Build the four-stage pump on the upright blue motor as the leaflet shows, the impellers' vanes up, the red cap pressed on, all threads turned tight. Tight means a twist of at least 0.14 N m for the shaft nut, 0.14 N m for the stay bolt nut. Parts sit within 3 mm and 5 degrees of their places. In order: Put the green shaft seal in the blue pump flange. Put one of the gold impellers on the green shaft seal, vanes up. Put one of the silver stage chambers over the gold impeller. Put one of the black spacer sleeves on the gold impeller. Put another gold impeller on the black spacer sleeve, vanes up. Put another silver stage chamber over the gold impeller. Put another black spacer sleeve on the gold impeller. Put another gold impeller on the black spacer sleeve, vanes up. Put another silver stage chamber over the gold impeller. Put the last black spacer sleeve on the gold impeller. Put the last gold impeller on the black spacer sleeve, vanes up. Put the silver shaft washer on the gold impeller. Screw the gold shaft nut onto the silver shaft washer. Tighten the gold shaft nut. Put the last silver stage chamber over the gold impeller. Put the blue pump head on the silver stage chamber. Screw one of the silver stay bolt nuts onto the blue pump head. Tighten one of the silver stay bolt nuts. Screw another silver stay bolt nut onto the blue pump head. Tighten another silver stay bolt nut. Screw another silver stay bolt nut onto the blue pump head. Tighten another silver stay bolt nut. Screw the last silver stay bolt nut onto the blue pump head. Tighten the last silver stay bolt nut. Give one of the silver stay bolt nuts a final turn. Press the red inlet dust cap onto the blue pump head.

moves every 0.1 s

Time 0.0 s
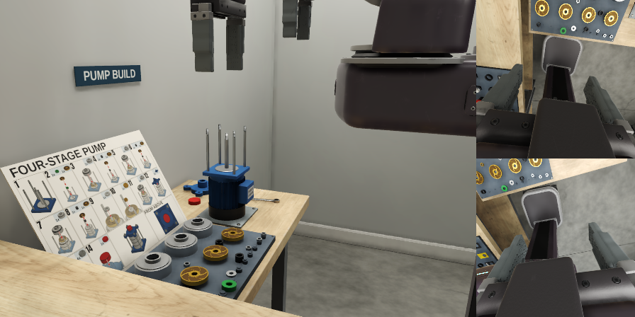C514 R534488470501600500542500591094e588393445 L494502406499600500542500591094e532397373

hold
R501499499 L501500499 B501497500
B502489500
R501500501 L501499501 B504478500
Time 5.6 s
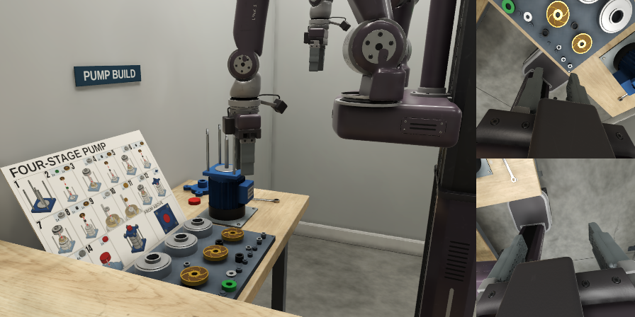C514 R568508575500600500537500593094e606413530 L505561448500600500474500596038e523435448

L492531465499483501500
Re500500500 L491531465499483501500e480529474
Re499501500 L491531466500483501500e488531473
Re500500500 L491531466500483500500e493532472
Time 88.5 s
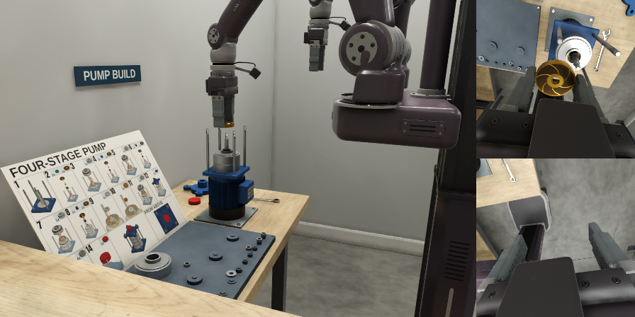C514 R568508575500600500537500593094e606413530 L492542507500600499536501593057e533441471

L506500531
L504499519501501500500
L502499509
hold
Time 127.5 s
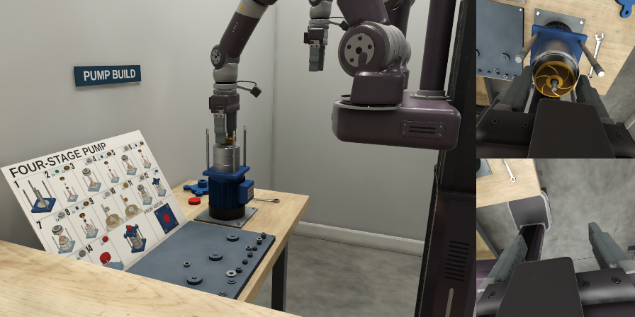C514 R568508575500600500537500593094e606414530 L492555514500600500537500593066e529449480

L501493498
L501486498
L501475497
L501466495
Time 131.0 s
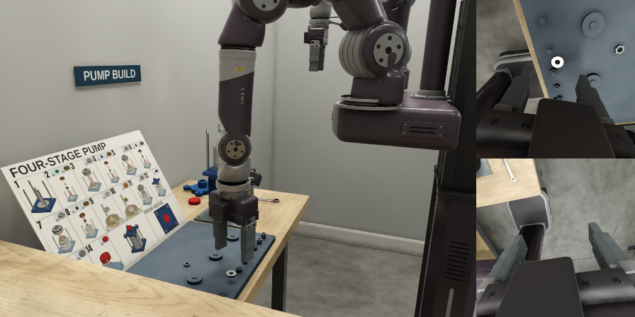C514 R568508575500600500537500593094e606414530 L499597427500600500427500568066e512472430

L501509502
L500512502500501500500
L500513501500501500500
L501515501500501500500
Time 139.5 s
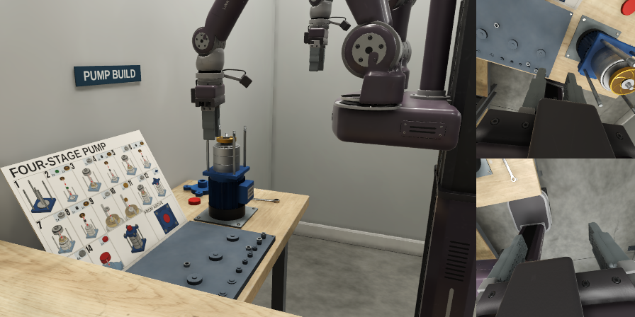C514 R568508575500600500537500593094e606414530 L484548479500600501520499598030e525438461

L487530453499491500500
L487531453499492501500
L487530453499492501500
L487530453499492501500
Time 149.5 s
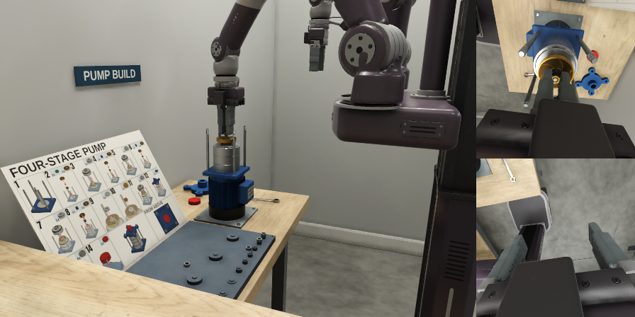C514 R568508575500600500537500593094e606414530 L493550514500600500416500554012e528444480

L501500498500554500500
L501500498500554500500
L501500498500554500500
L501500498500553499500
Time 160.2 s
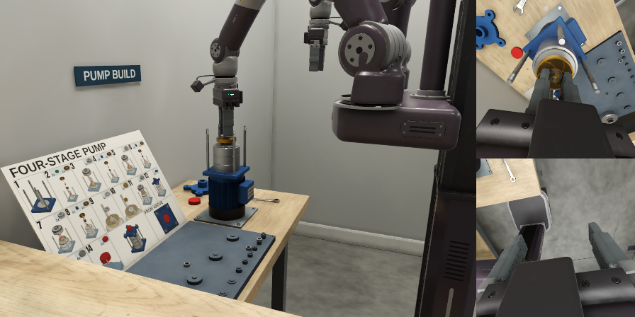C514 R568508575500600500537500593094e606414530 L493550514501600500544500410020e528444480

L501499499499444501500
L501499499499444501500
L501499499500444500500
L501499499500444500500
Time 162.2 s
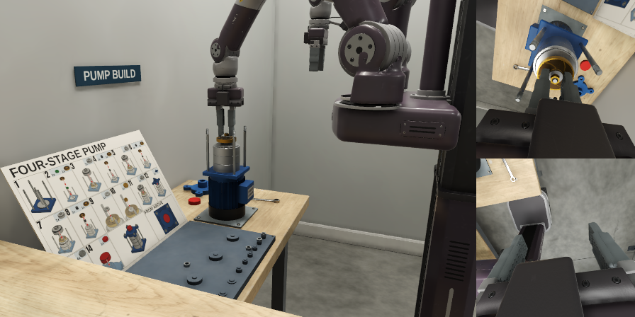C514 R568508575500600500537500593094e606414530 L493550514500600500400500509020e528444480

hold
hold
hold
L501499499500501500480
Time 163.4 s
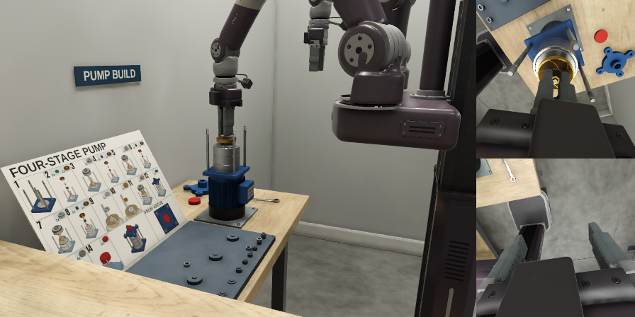C514 R568508575500600500537500593094e606414530 L492550514500600500452500588012e528444481

L501499499500556500500
L501499498500556500500
L501499498500556499500
L501499498500556499500
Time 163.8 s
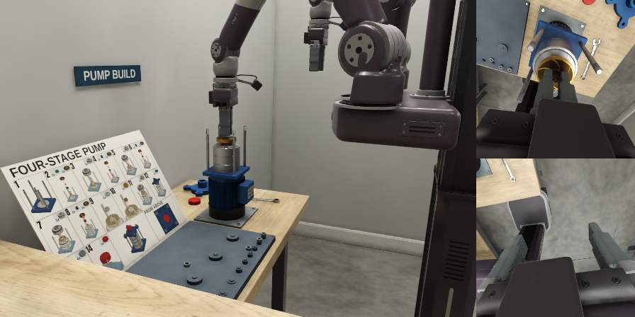C514 R568508576500600500537500593094e606414530 L492550514500600500532500595012e528444481

L501499498500556500500
L501499498501556500500
L501499497500556500500
L501499497500556500500
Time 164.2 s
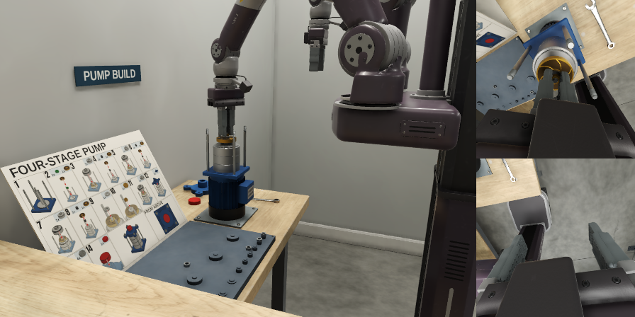C514 R568508576500600500537500593094e606414530 L492551514499600500587500549012e528444481

L501499497500556500500
L501499497500556500500
L501499497500556500500
L500499497500556500500
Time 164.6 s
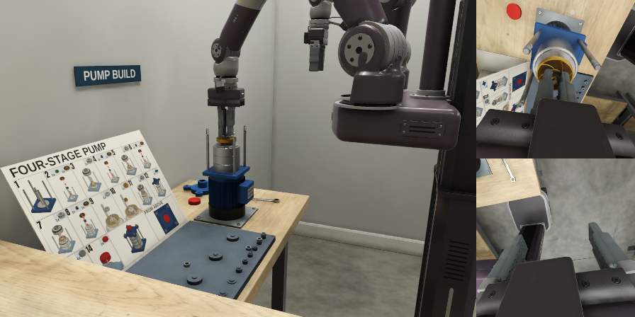C514 R568508576500600500537500593094e606414530 L493551514500600500595500468012e528444481

L500500497500556500500
L500500497500556500500
L500500497500556500500
L500500497500557500500
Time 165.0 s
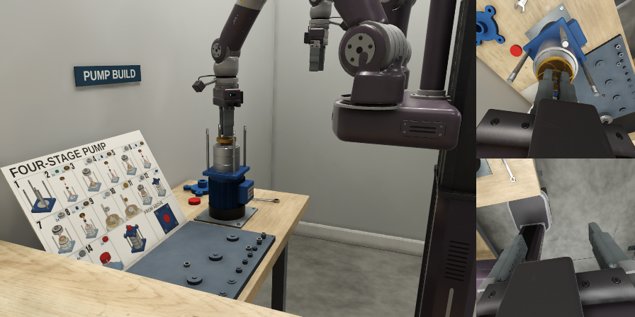C514 R568508576500600500537500593094e606414530 L493551514500600500530500405012e528444481

L500500498500557500500
L500500498500556500500
L499500498500552500500
L500500498500533500500
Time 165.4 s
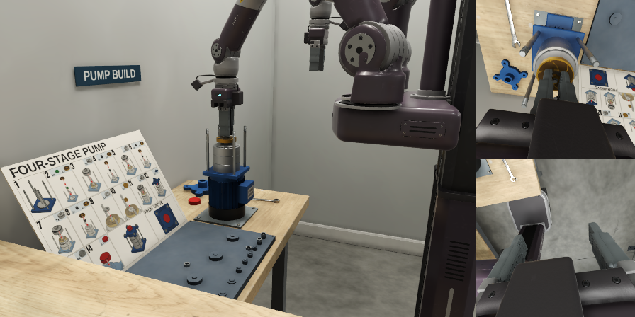C514 R568508575500600500537500593094e606414530 L493551514500600500454500411012e528444481

hold
hold
hold
L500499498500499500510
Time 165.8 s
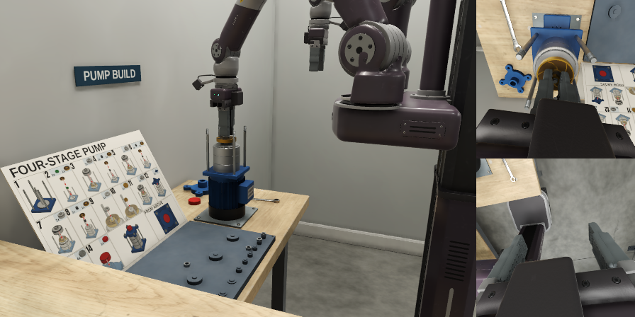C514 R568508575500600500537500593094e606414530 L493551514500600500451500413015e528444481

L500499498500496500508
L500499499500487500500
L500499500500476500500
L500499500500462500500
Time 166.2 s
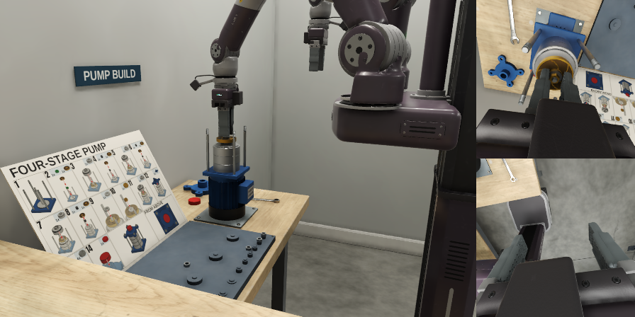C514 R568508575500600500537500593094e606414530 L492551514500600500475500403020e528444481

L501499499500450500500
L501499499500445500500
L501500499499444500500
L501500499499444500500
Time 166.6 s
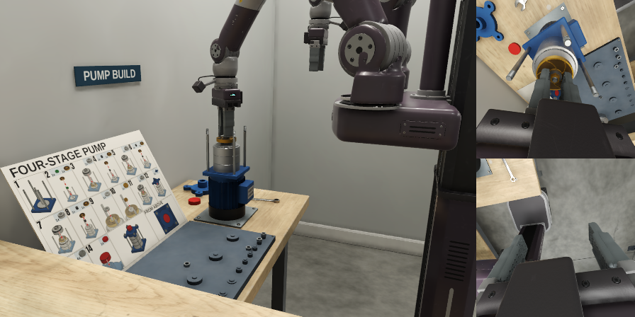C514 R568508575500600500537500593094e606414530 L493551514501600500553500415020e528444481

L501499499500444501500
L500499499500444501500
L501499499499444500500
L501499499499444500500
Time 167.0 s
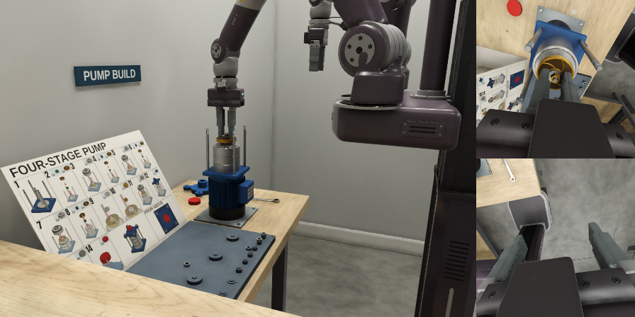C514 R568508575500600500537500593094e606414530 L493551514500600500596500472020e528444481

L501499499500444500500
L501499499500444500500
L501499499500444500500
L500499499500444500500
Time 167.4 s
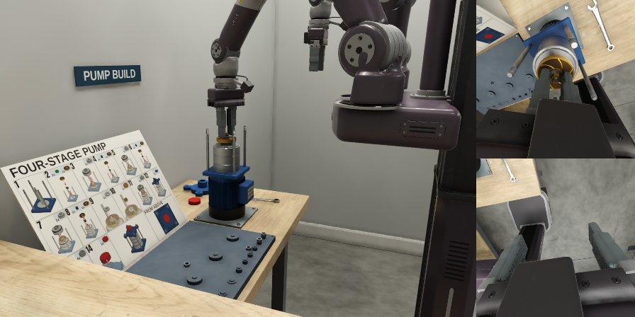C514 R568508575500600500537500593094e606414530 L493551514500600500579500561020e528444481

L500499499500444500500
L501499499500444500500
L501499499500444500500
L501499499499444500500
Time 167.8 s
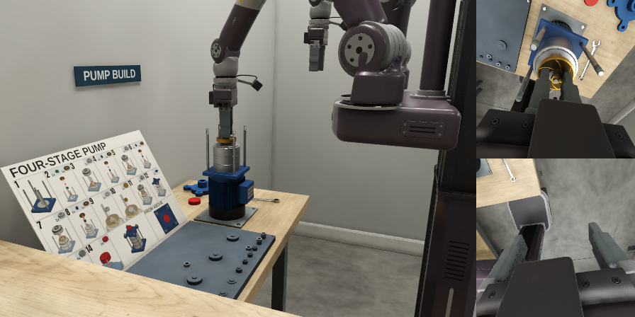C514 R568508575500600500537500593094e606414530 L493551514500600500518500598020e528444481

L501499499499444500500
L501499499500444500500
L501499499500444501500
L500500499500444501500
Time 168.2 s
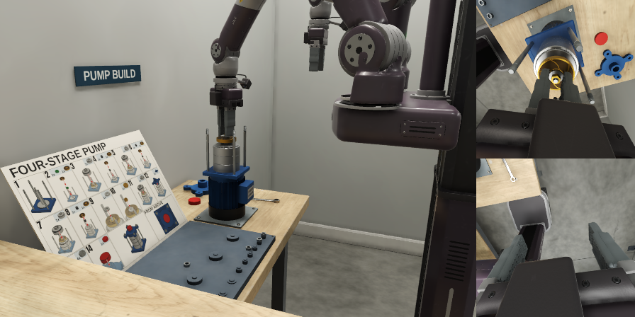C514 R568508575500600500537500593094e606414530 L493551514500600500431500572020e528444481

L500500499500444500500
L501499499500444500500
L501499499500448500500
L501499499500468500500
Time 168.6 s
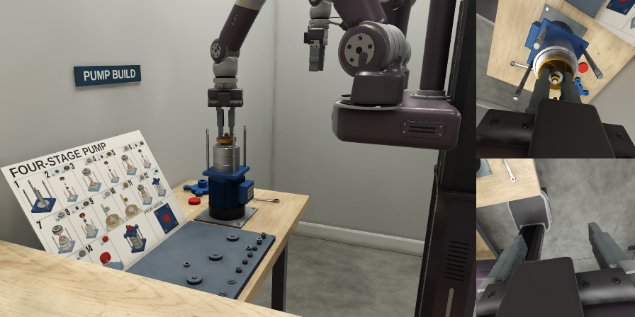C514 R568508575500600500537500593094e606414530 L493551514500600500400500504020e528444481

L501499499500488500500
hold
hold
L500499499500502500480
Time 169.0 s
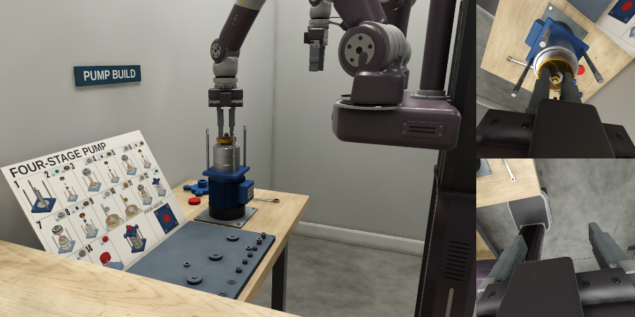C514 R568508575500600500537500593094e606414530 L493551514500600500400500499020e528444481

L500499499500505500500
L501499499500513500500
L500499499500524500500
L501499499500538500500
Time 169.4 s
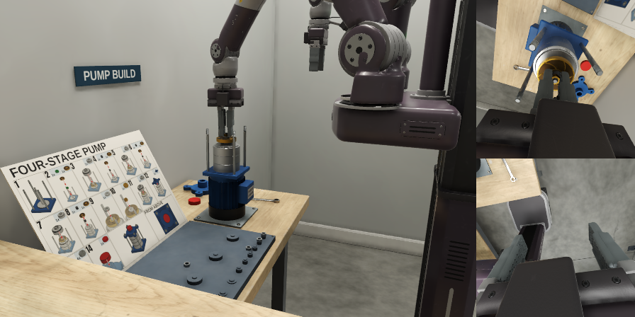C514 R568508575500600500537500593094e606414530 L493551514500600500403500526012e528444481

L501499499501549500500
L501499499501555500500
L501499499501556500500
L501499498501556500500
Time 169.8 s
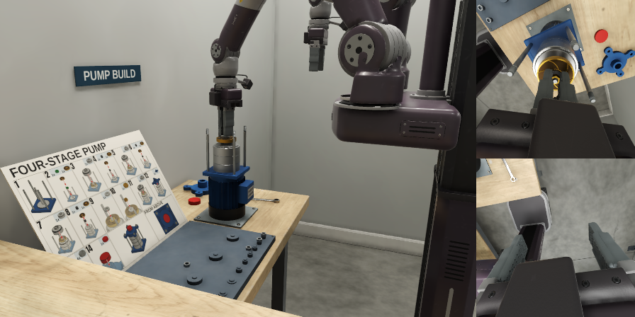C514 R568508575500600500537500593094e606414530 L492551514500600500452500588012e528444481

L501499498500556500500
L501499498500556500500
L501499498500556500500
L501499498500556500500
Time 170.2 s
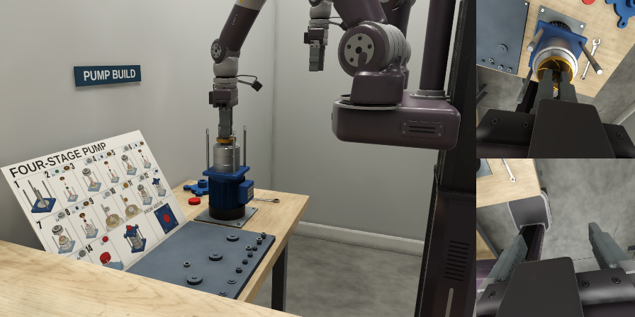C514 R568508576500600500537500593094e606414530 L492551514499600500533500594012e528444481

L501499498500556500500
L501499498500556500500
L501499498500556499500
L501499497500556499500
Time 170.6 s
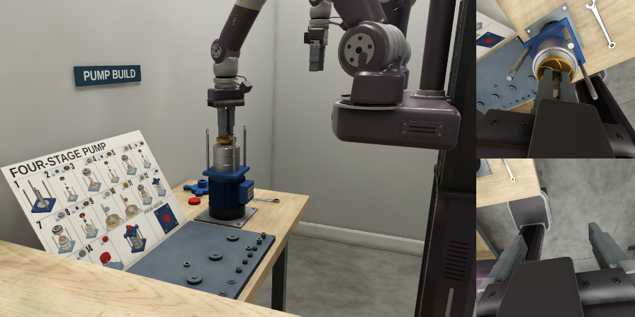C514 R568508576500600500537500593094e606414530 L493551514500600500592500539012e528444481

L501499497500556500500
L501499497500556500500
L501499497500556500500
L500499497501556500500
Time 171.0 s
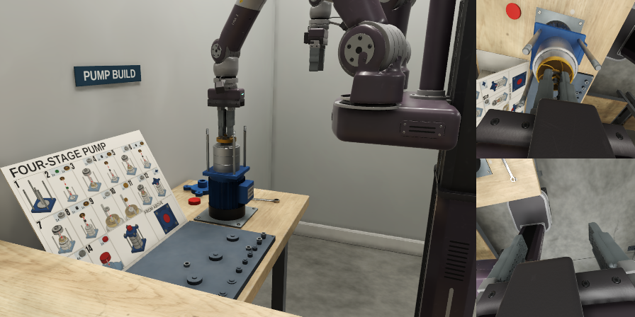C514 R568508576500600500537500593094e606414530 L493551514500600500591500458012e528444481

L500499497501556500500
L500499497500556500500
L500499497500557500500
L500499498500557500500
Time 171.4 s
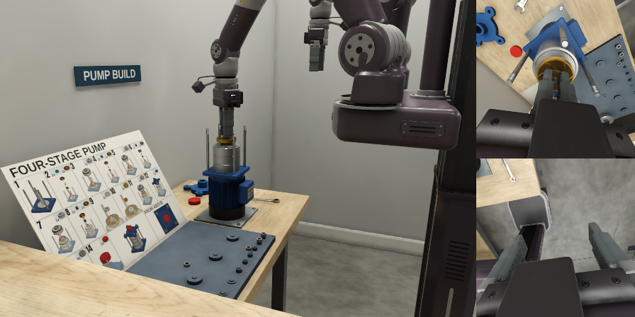C514 R568508576500600500537500593094e606414530 L493551514500600500529500404012e528444481

L500499498500556500500
L500499498500556500500
L500499498501552500500
L500499498501533500500
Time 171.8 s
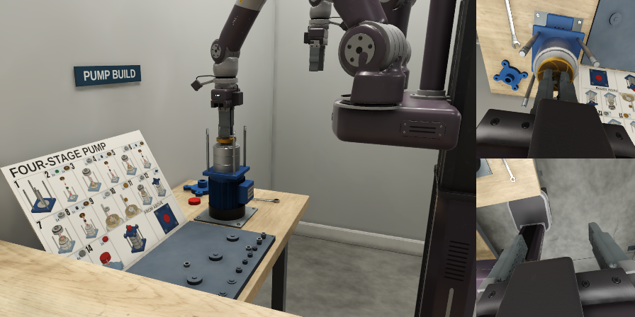C514 R568508575500600500537500593094e606414530 L493551514500600500454500411012e528444481

hold
hold
hold
L500499498500499500510
L500499498500496500508
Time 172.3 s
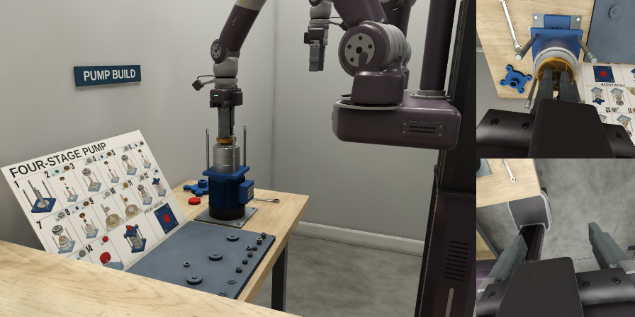C514 R568508576500600500537500593094e606414530 L493551514500600500450500413012e528444481

L500499499500487500500
L500499499500476500500
L501500499500461501500
L501500499500450501500
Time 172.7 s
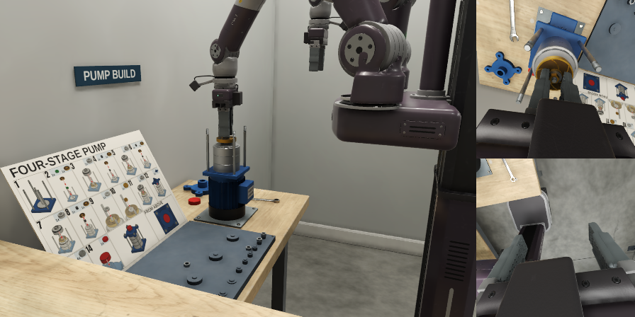C514 R568508575500600500537500593094e606414530 L492551514500600500484500401020e528444481

L501499499500445500500
L501498499500444500500
L501499499499444500500
L501499499499444500500
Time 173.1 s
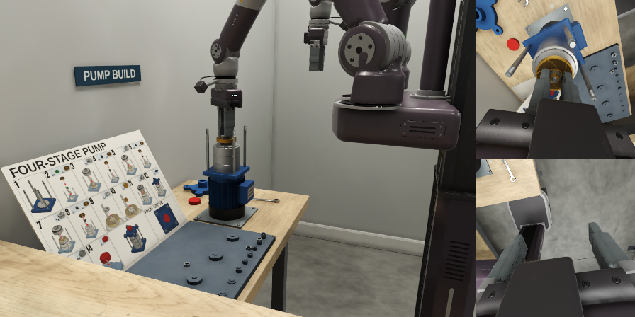C514 R568508575500600500537500593094e606414530 L493551514500600500553500415020e528444481

L500499499500444500500
L500499499500444500500
L501499499499444500500
L501499499499444500500
